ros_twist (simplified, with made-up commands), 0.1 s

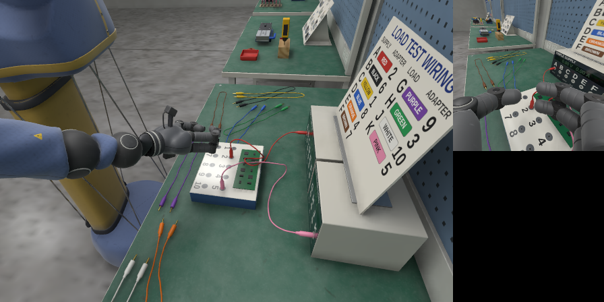R 550 -316 991, 60 72 -35, 77 -63 1, 21, tips 0 -22 159, 15 21 160, -15 20 160. Base. Camera 639 -906 1416, -5 76 -65, 100 2 -5

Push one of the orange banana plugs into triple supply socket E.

twist: {linear: {x: -0.026, y: -0.051, z: -0.002}, angular: {x: -0.24, y: 0.15, z: 0.95}}
gripper: {position: 0.021}
thumb: {thumb_x: 0.000, thumb_y: 0.000, thumb_z: 0.000}
index: {index_x: 0.000, index_y: 0.000, index_z: 0.000}
middle: {middle_x: 0.000, middle_y: 0.000, middle_z: 0.000}
cmd_vel: {linear: {x: 0.000, y: 0.000}, angular: {z: 0.00}}
